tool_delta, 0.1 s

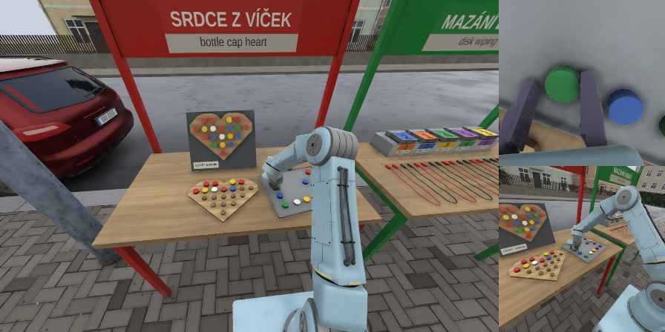R 151 635 624, 23 94 26, 77 -1 -64, 42. Base. Camera 659, 0 62 79, 100 0 0

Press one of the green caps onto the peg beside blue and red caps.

R499499501500500500500
